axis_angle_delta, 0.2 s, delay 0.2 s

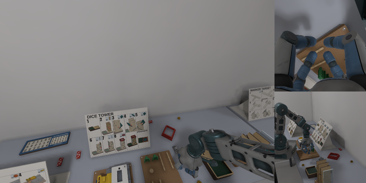R 321 0 98, 0 0 -100, -61 80 0, 29, tips 0 -24 156, 23 0 155, 0 23 155, -23 0 155. Base. Camera 24 188 778, 78 23 -58, 29 -96 0

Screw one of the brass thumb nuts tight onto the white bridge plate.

position: -2.7 -9.3 -3.3; rotation: -0.94 -0.33 -0.01 0.4; gripper: 3.8; thumb: 0.0 -0.4 0.1; index: 0.6 0.0 0.3; middle: 0.0 0.5 0.3; ring: -0.5 0.0 0.3
base: 0.0 0.0 0.0
